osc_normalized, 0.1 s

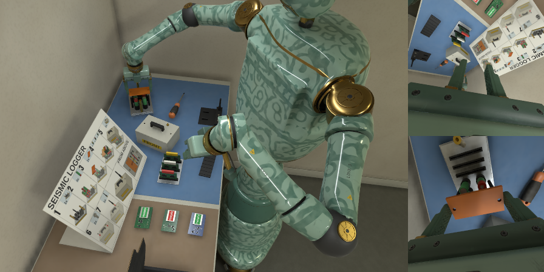R 409 -516 124, 0 2 -100, -98 19 1, 96. L 395 121 392, 23 -48 -85, 97 0 26, 34. Base. Camera 596 580 1040, -29 -59 -75, -92 40 5

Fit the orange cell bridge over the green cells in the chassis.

[0.002, -0.002, -0.007, 0.000, 0.000, 0.000, -0.64, 0.000, 0.000, 0.000, 0.000, 0.000, 0.000, 0.38, 0.000, 0.000, 0.000]
